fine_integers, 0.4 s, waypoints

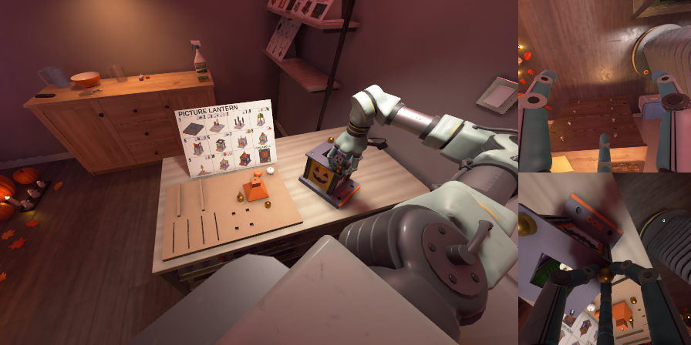R 263 -587 179, 0 0 -100, -9 100 0, 20, tips 0 -16 146, 18 7 146, -14 11 146. L 308 501 277, 0 0 -100, 0 -100 0, 142, tips 0 82 147, 71 -41 147, -71 -41 147. Base. Head -40 46. Camera 85 -53 648, 53 -45 -72, -65 -76 0
26333,-58744,17858,-1367,31356,-43,1961,0,-1609,14625,1805,682,14598,-1425,1106,14592,30800,50144,27711,31413,0,-40,14210,0,8201,14657,7109,-4105,14653,-7110,-4104,14652,0,0,0,-7011,7996

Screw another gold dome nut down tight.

26303,-58698,17857,4832,31043,19,374,0,990,13024,-1609,-661,12185,1457,-990,12220,30796,50136,27720,31412,0,-36,14210,0,8202,14656,7110,-4106,14652,-7111,-4105,14652,0,7,1,-7003,7997
